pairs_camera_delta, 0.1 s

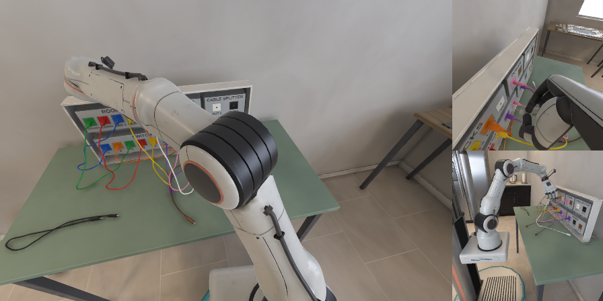R -262 -90 709, -27 37 89, 96 -1 30, 0, tips 25 54 154, 26 78 156, 9 64 88, -15 61 79, -32 60 72. Base. Camera 660, 0 -72 -70

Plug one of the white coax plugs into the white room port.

position x=+0 y=-2 z=+4 rotation rx=+0.4 ry=-0.3 rz=+0.3 grip=+1 thumb thumb_x=+2 thumb_y=+23 thumb_z=-13 index index_x=+6 index_y=-24 index_z=-17 middle middle_x=+0 middle_y=+0 middle_z=-1 ring ring_x=+0 ring_y=+0 ring_z=-1 little little_x=+1 little_y=+0 little_z=+0 | base forward=+0 left=+0 turn_left=+0.0
